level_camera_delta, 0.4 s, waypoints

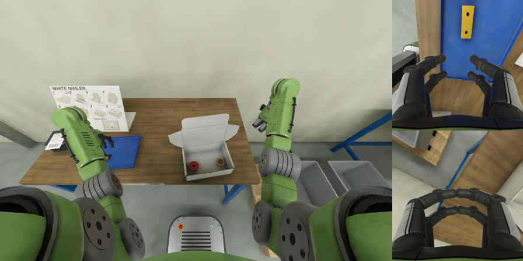R 355 561 453, 0 100 1, -83 0 -55, 0, tips 18 -8 130, 18 5 130, -18 6 130, -18 -7 130. L -469 610 338, 1 100 0, -18 1 98, 44, tips 18 30 147, 18 -30 146, -18 -29 146, -18 29 146. Base. Head 0 52. Camera 722, 0 79 61, 100 0 0

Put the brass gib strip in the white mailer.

R499500500500500500500t500501499i500497499m500497499r500503499 L420499506501500501501i500499500m500500500r500500500 B500500500
